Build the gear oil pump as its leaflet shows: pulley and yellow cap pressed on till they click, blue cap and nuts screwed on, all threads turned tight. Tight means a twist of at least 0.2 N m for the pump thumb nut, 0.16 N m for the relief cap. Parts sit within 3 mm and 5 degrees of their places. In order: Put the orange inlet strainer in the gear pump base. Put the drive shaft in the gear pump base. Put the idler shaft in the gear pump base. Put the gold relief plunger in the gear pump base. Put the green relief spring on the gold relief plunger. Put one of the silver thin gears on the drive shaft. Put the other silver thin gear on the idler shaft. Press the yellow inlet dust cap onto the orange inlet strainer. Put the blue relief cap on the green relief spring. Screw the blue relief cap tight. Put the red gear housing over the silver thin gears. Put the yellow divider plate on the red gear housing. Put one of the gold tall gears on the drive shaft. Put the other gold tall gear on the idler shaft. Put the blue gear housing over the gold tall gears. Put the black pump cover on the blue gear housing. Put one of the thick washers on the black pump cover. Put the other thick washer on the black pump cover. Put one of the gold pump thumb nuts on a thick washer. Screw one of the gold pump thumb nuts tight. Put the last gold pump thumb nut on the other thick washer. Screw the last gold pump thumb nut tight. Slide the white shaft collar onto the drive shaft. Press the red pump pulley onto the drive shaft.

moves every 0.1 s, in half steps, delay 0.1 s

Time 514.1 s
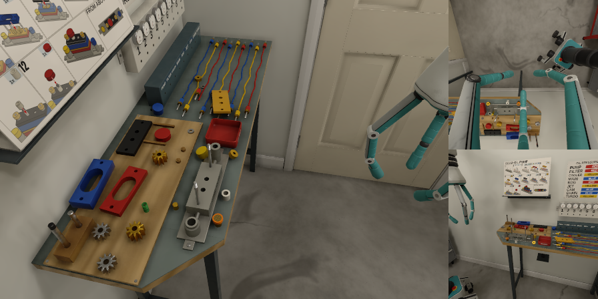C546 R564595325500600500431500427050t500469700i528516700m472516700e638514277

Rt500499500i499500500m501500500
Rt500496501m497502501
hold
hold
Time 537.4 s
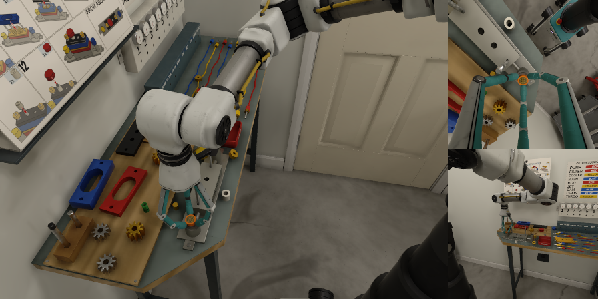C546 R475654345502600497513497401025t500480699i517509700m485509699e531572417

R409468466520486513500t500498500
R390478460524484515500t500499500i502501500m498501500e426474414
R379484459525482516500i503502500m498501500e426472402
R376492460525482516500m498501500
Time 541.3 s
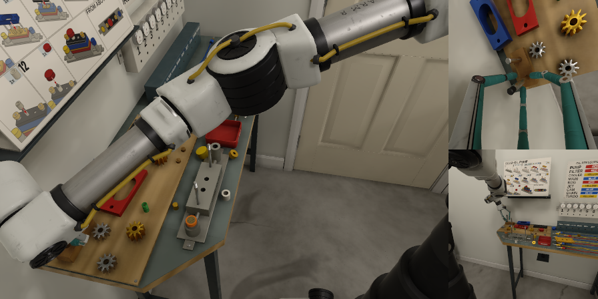C546 R408655334478593529533535412028t500480700i518511699m482510699e507565349

Rt500505500i496498500m504498500
Rt500505500i496498500m504498500
Rt500505500i496498500m504498500
Rt500505500i496498500m504498500
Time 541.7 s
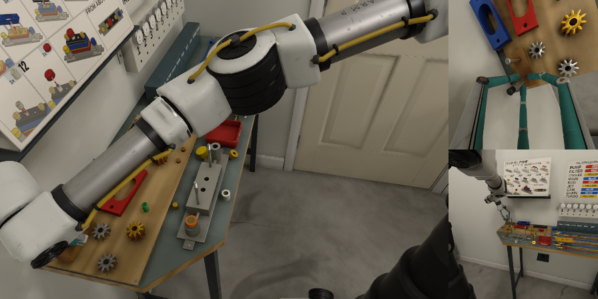C546 R409655334478593529533535412016t500487700i513508699m487508699e507565350

Rt500505500i497498500m504498500
Rt500506500i497498500m504498500
Rt500501500i501500500m504497500
Rt500507497i492495497m507495497
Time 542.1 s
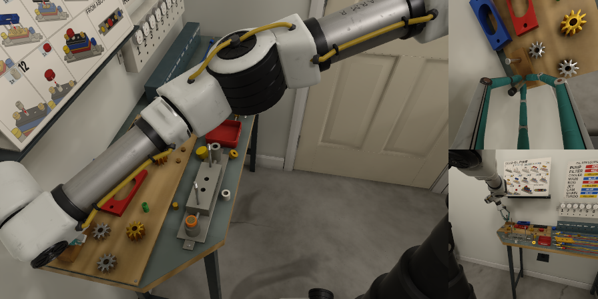C546 R409655334478593529533535412010t500491700i511507700m490506700e507565350

Rt500513494i484490493m516491493
R504492497i483490493
R504484497
R503472499
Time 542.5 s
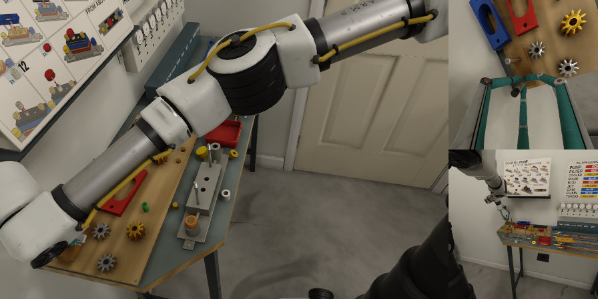C546 R409655334478593529533535412007t500493699i511506699m492505699e507565350

R503462499i483490493m515491493
R503454499
R505450498t500512495i481490492m517491492e490472526
R513454500500498500500t500514495i479488491m519490491
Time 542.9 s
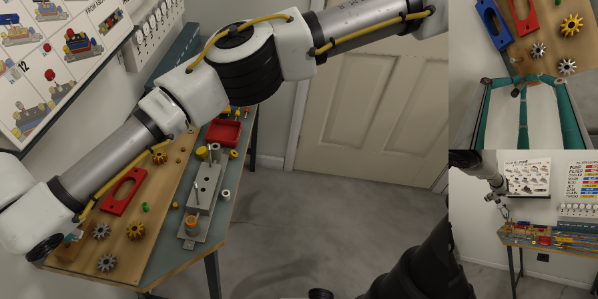C546 R409649334478593529533535412006t500493699i511506699m492505699e505562354

R524460506500496500500t500515494i477487489m521488490
R550470513500490500500
R576476523498484499500m521489490
R608480536499476497500
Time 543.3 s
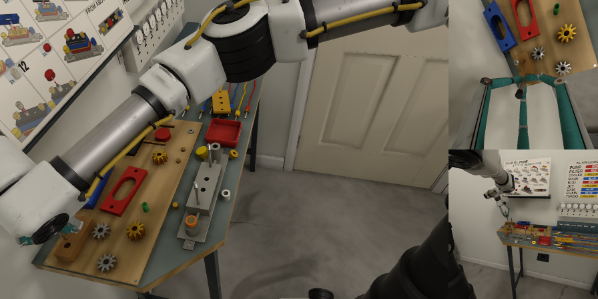C546 R413643336477593528536535414006t500494698i510506699m492505699e505559371

R626480548498472495500
R636478556497466494500e553488661
R637478561496466491500
R635478565496464491500
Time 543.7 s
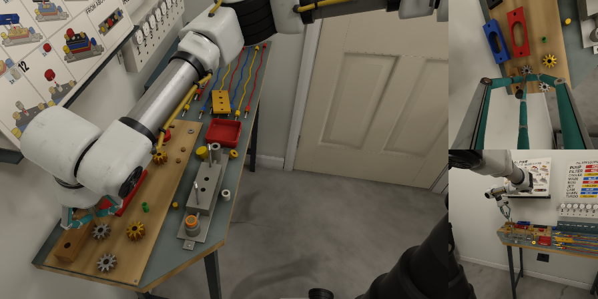C546 R433640344474594523551533421006t500494698i510506699m492505699e514557399

R635480567497462489500
R630482571496460491500i476487489m522490489
R629484573496460491500
R628492574497458494500
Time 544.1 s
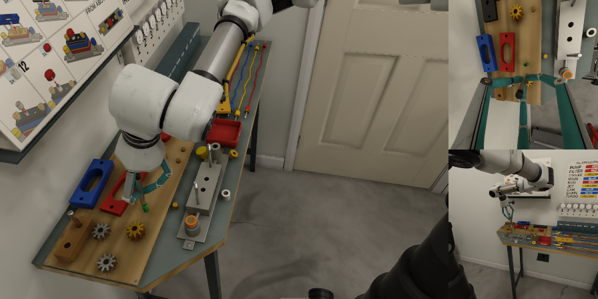C546 R456637356474595515569529434006t500494698i510507699m492505699e529555422

R627500572497458494500t500514495i477488490m522490490
R613516560497460496500
R591528545497464496500
R560542524499472497500e560504535
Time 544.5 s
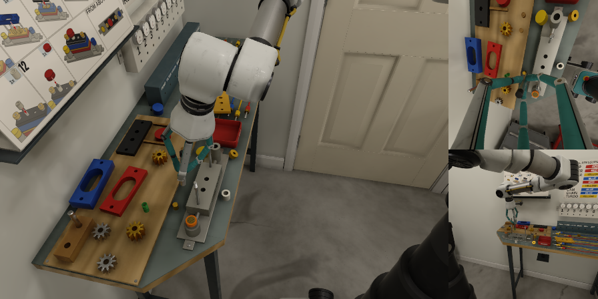C546 R476638368474596506584526452006t500494698i510507699m492505699e548553438

R535548508500482496500
R514536496501490498500
hold
hold
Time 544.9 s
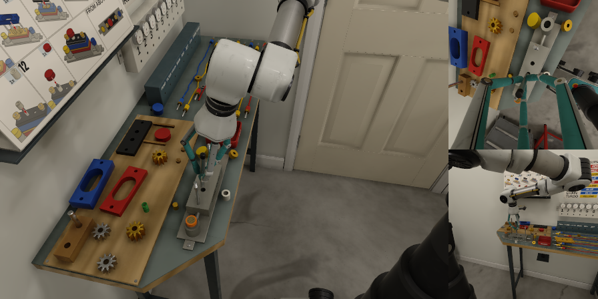C546 R482645370475597503589525461006t500494698i510507699m492505699e551555440

Ri476488489
hold
hold
hold
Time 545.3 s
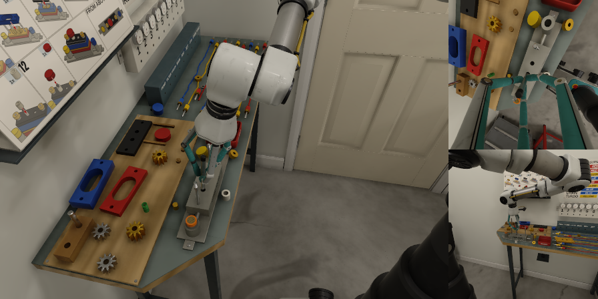C546 R482645369474597503589525462006t500494698i510507699m492505699e551555440

hold
R499498497t501513495m523491490
hold
hold
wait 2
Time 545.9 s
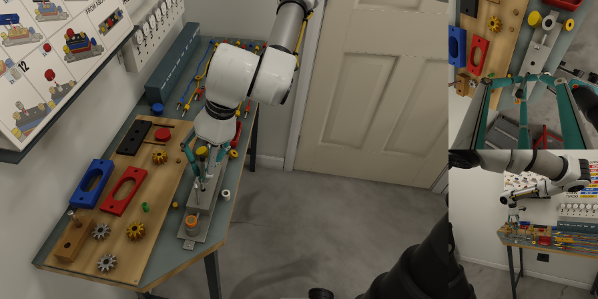C546 R482645369475597503589525461006t500494698i510507699m492506699e551555440

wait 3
R499496497500492496500
R496496498502482492500
R494496499502474488500
R494498499502472488500
R496496498501480489500t501512496i475488489m523491490
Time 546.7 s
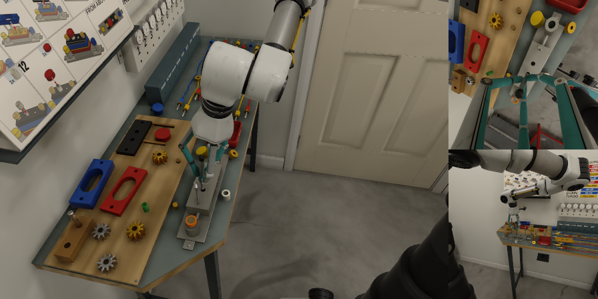C546 R482645370479598502593521471006t500494698i510507699m492506699e549553439

R499496497
R501496498501498498500
hold
hold
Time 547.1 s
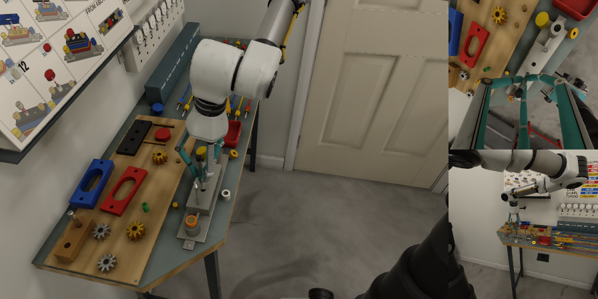C546 R481645369482598501596517477006t500494699i510507699m492506699e548552439

hold
R501502498
R501506498
R501510498
R502510496
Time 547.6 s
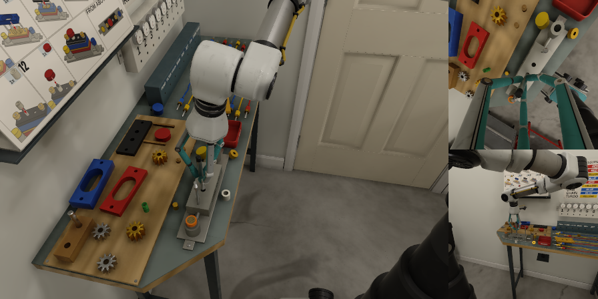C546 R481647370482598501596517477006t500494699i510507699m492506699e548553439

R502510496
R502510496
R502512496
R502512496
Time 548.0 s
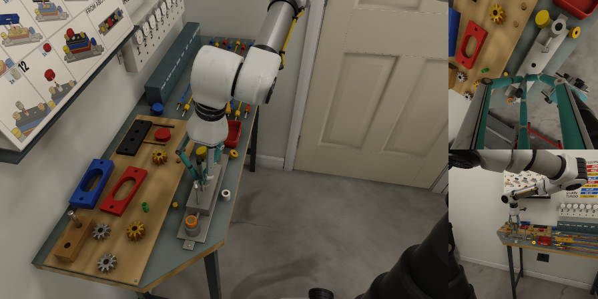C546 R481649370482598501596517477006t500494699i510507699m492506699e548554438

R501512498
R501510498t501511496i475488488
R501510498
R502510496
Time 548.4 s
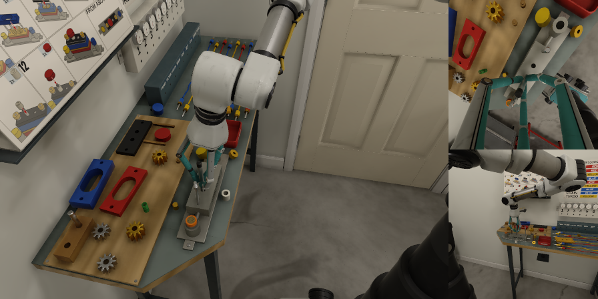C546 R481651370482598501596517477006t500493699i510507699m492505699e548555438

hold
hold
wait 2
Rt501506498i487494495m512496496
Rt500499500i500500501m500500501
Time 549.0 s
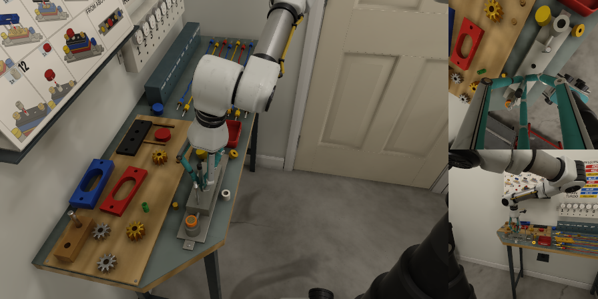C546 R481652369482598501596517477006t500493699i510507699m492505699e548556438

R501496498i501500500m499500500
Rt500498500i501501500m499501500
Rt500498500i501501499m499501499
Rt500497499i502501499m498501499
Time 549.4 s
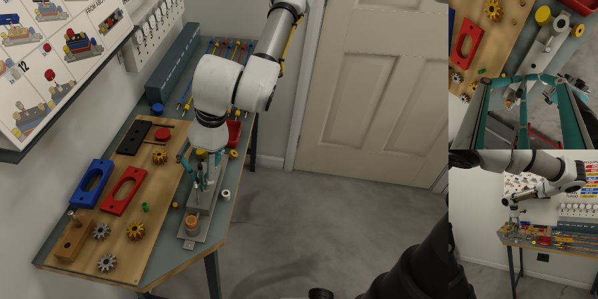C546 R481652370482598501596517477011t500491699i512508700m490507699e548556438

Rt500490500i507504500m493504500
Rt500488500i509504500m491505500
Rt500490501i506503501
R503496499i501500500
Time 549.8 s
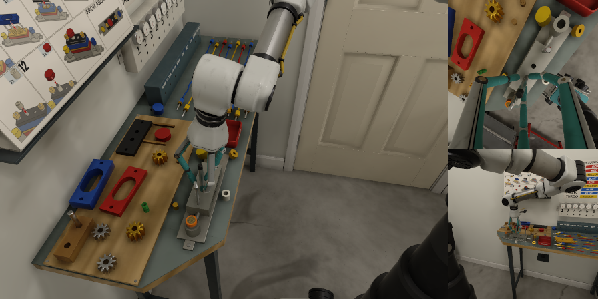C546 R481652370482598501596517477029t500480699i520512699m483511699e548556438

R512494507
R520488518
R528478529
R528464536499502502500
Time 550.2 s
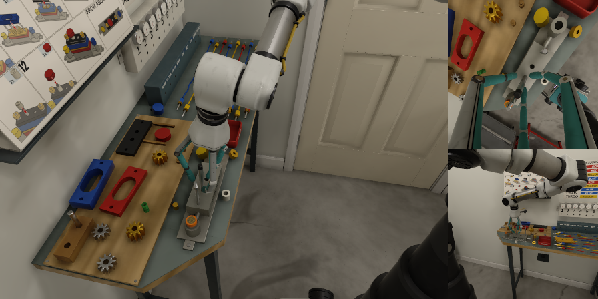C546 R483651371482598501596517477032t500478699i520511699m481512699e551555440

R517442532500504504500
R499426527500506504500
R482426513500506504500
R468438501500506504500e495466504
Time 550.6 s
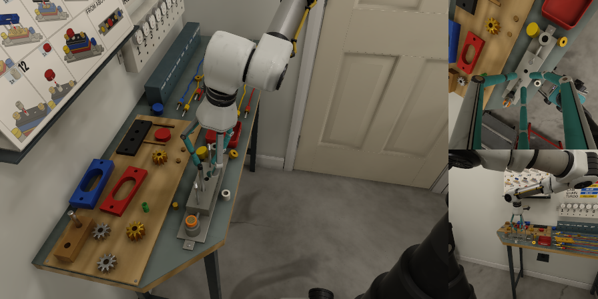C546 R485642377480598501595520475032t500478699i520511699m481512699e557549444

R454452488500506504500
R436462479501506507500
R414478465502508508500
R394494451503510511500m499499501
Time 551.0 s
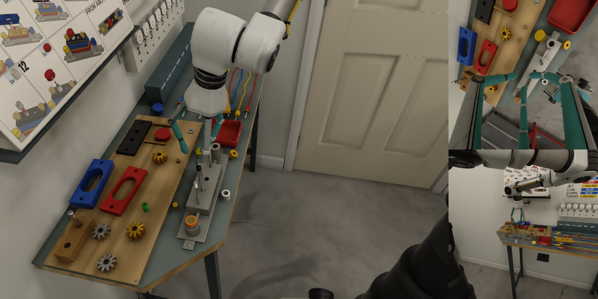C546 R476634376477597502593523471032t500478699i520511699m481512699e550546441

R383512443502512513500
R380526441502514513500
R381538442502514513500
R380544444501512514500
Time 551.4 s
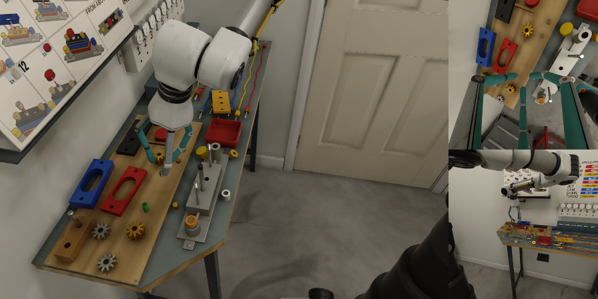C546 R456636367471596505589528465033t500478699i520511699m480511700e534551429

R384550446501512514500
R385554448501512514500
R390556451500512513500e441540411
R399554456500510513500
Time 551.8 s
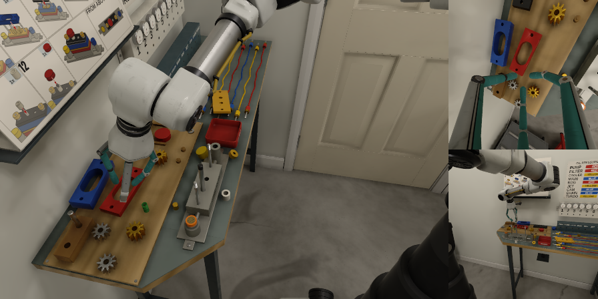C546 R437644359466594507585534460032t500478699i520511699m480511700e525557417

R417544464499508511500
R440532472501506507500
R466514484
R484504491
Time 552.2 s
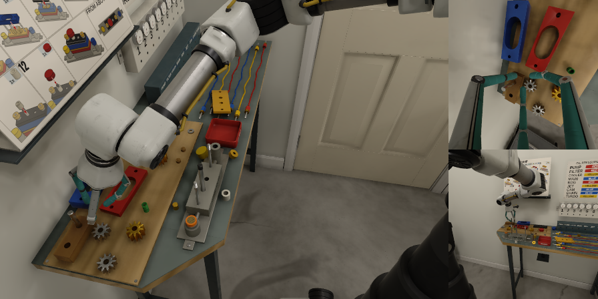C546 R421652353462592509581538455032t500478699i520511699m480511700e517562403

hold
R501498498
hold
hold
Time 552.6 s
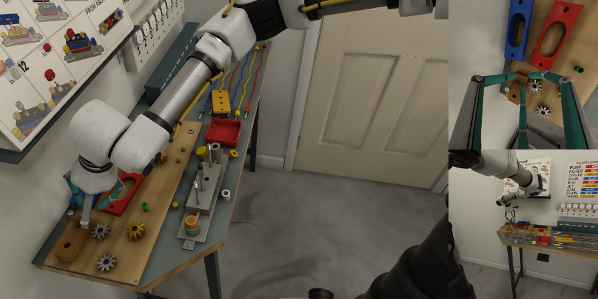C546 R419653352461591509580539455032t500478699i520511699m480511700e516563401

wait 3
R489498487
R476500478
R465502472499500502500
R466504475
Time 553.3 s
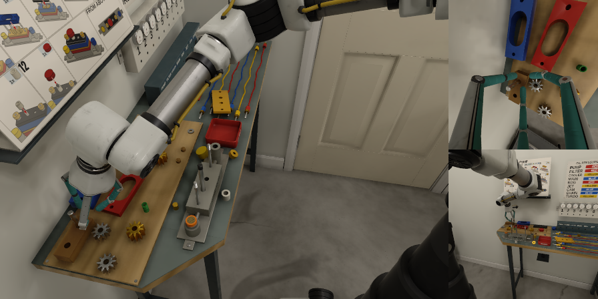C546 R417653350461591509580539455032t500478699i520511699m480511700e514563397

R474504481
R484502487
R493500492
hold
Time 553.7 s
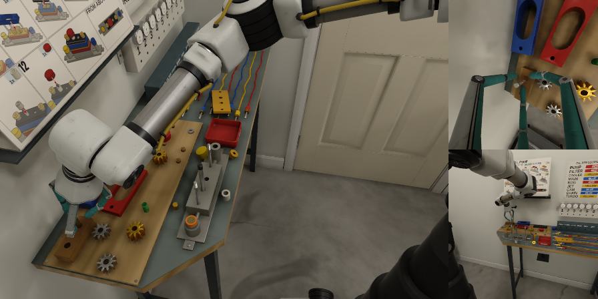C546 R412654347460591509580539454032t500478699i520511699m480511700e513564393

hold
R501496498
hold
Rt500502500i498499500m503499500
R501498498t500504500i496498500m505498500
R501500498t500505500i496498500m505498500
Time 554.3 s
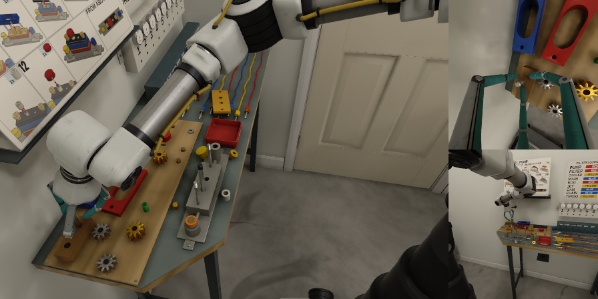C546 R412654347460591509580539454030t500479699i519511699m481511700e513564392

Rt500504500i496498500m505497500
Rt500504500i496498500m505497500
R504498497t500504500i496498500m505497500
Rt500504500i496498500m505497500
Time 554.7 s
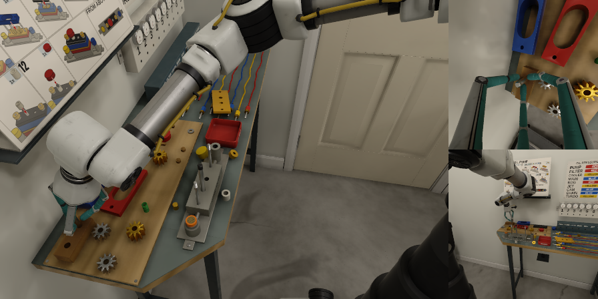C546 R412655347460591509580539454016t500485699i513508699m489507700e513564392

Rt500504500i496498500m505497500
Rt500504500i496497500m505497500
Rt500501500i500499500m502499499
Rt500506498i492495497m510495496
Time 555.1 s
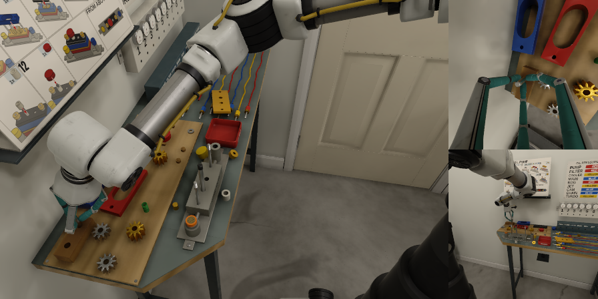C546 R412655347460591509580539454010t500488700i511506700m491505700e513564392

Rt500513494i484491492m518490491
Rt500518492i477487489m523487488
R501492498t500516493i478488490m522487489
R501484498t500510497i485492494m515491494
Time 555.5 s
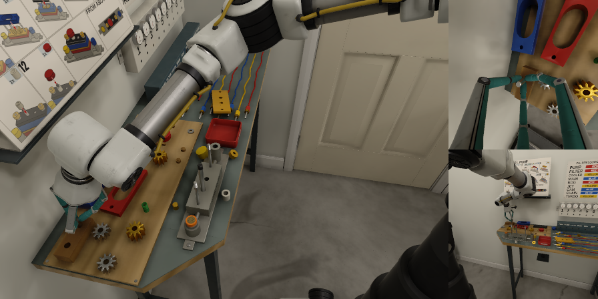C546 R412655347460591509580539454007t500490698i510506699m493504699e513564392

R501472498
R501462498
R501454498m516491493
R502450496t500511496i484491493m517491492
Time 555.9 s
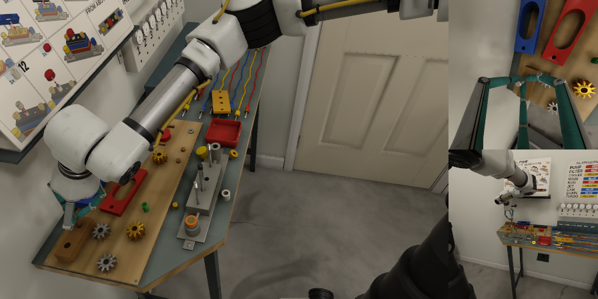C546 R412650347460591509580539454007t500489699i510506699m493504699e513562394

R507452499t500513495i482490492m519489491
R517458502501498498500t500515495i479489491m521488490
R539464512501494498500t500515494i478488490m522488489
R562468520502492496500
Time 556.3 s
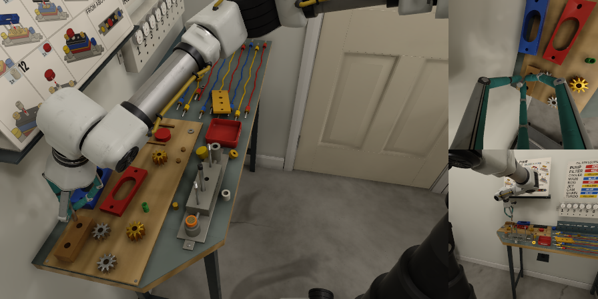C546 R414642348460591509581539455007t500490698i509506699m493504699e513558398

R588468534500488496500e542474587
R607468542501486494500
R621470550499484493500
R626474553499482493500
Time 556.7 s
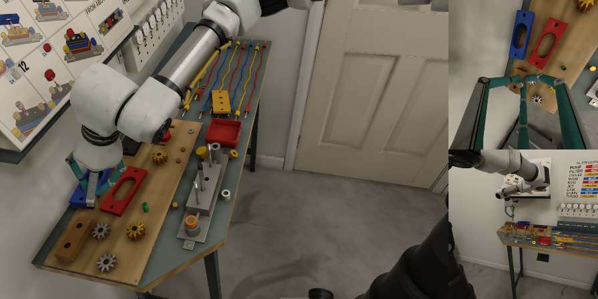C546 R428638353462592507584538461006t500490698i509506699m493504699e519555410

R625474555499482493500
R624476556499482493500
R623478558499482493500
R622482560499482493500
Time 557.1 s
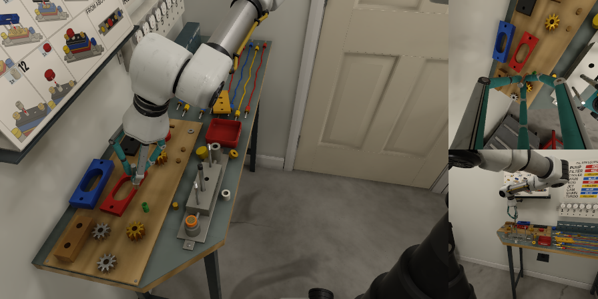C546 R452634365465593502589534471006t500491698i509506699m493504699e537550431

R621484562499482493500
R620490561499482493500
R616500554499480493500e611480560
R606514544499480493500e603486549
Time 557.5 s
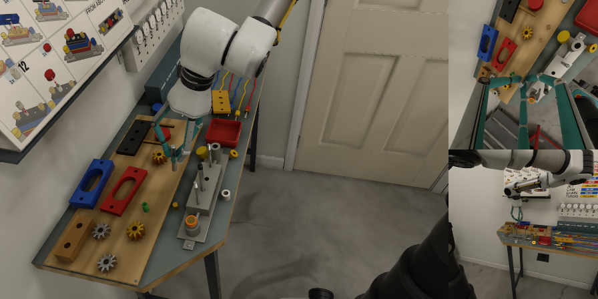C546 R472632375468595497593531481006t500491698i509506699m493504699e556547444

R583534527500480496500e577500531
R556552510500482496500e548510517
R529560497502486496500
R511556492501490498500t500513495i477488489m523489489
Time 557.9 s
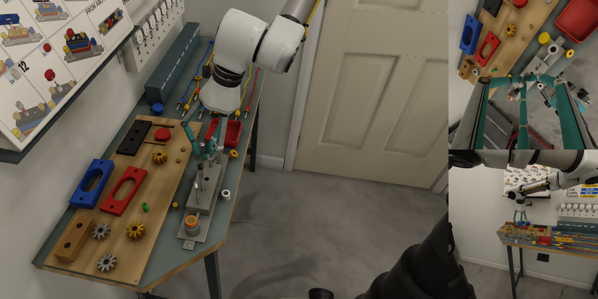C546 R484640379471595494595529491006t500491698i509506699m493504699e565548448

R502536492
hold
R502502496
R502498496
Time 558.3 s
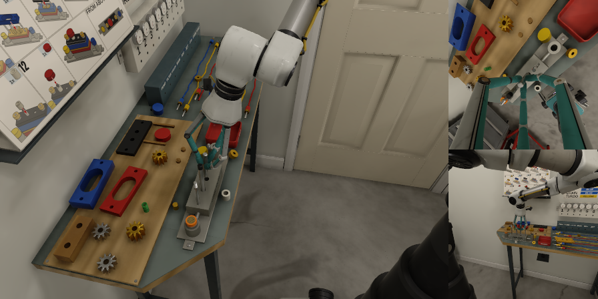C546 R484645378471595494596529494006t500490698i509506699m493505699e565550447

hold
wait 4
R499498497502500496500
R497498496503500490500
R497500494502498488500
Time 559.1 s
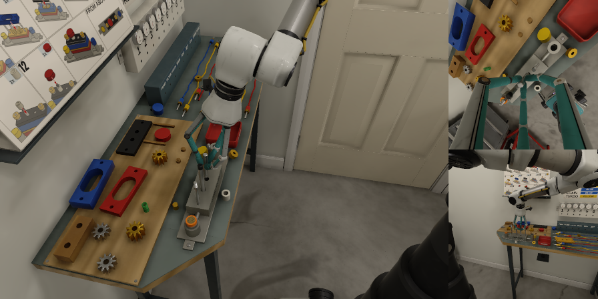C546 R484645378473596494596527494006t500490698i509506699m493505699e563550447

R497502494
R500506496i476489489
R502508496
R504510497
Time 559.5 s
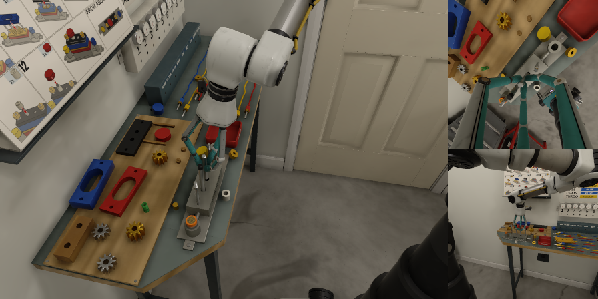C546 R484646378477597494597523495006t500491698i509506699m493505699e561550446

R501510498
R501512498
R501512498
R502512496
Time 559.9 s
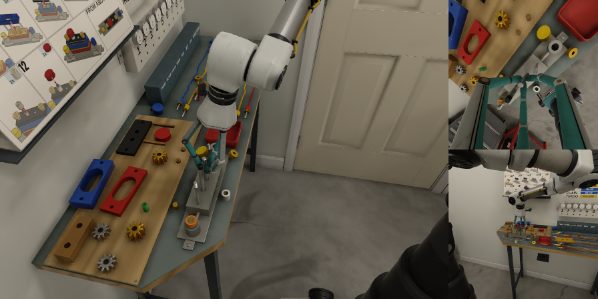C546 R484649378477597494597523495006t500491698i509506699m493505699e560551445

R502510496
R502510496
R502510496
R501508498
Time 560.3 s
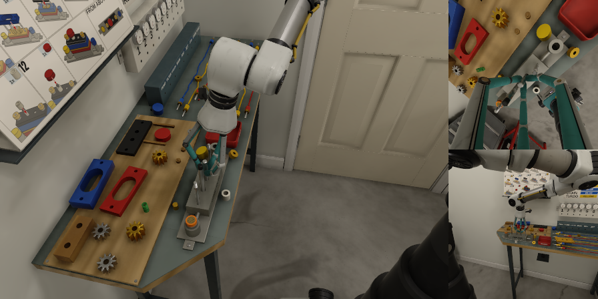C546 R484651378477597494597523495006t500491698i509506699m493505699e560552445

R501504498
hold
hold
Rt500512496m524490489
hold
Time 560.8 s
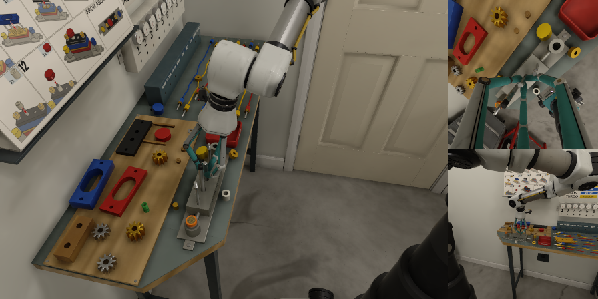C546 R484652378477597494597523495006t500491698i509506699m493505699e560553445

Rt500506498i488494495m512495495
Rt500500499i499500500m500499500
R502496496t500499500i501500500m499500500
Rt500499500i501501500m499501500
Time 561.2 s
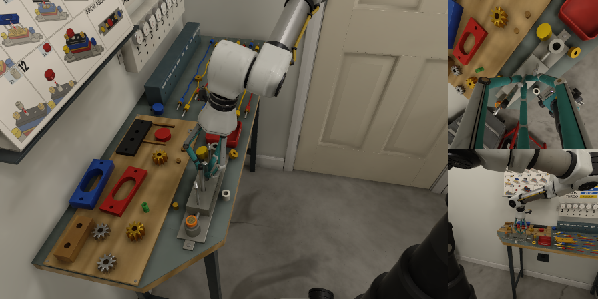C546 R484652378477597494597523495009t500489698i510507699m492505700e560553445

Rt500498500i501501500m499501500
Rt500497500i502501500m498501500
Rt500491501i507504500m490505500
Rt500492501i507503500
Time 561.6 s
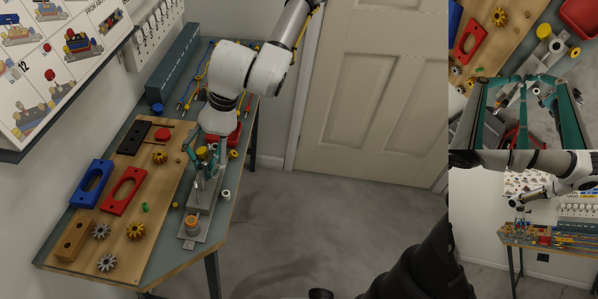C546 R484652378477597494597523495014t500486698i512508699m490507700e560553445

R506496506t500494501
R514492517t500497501
R522480526501502498500i501500500
R529466530499502497500t500499500
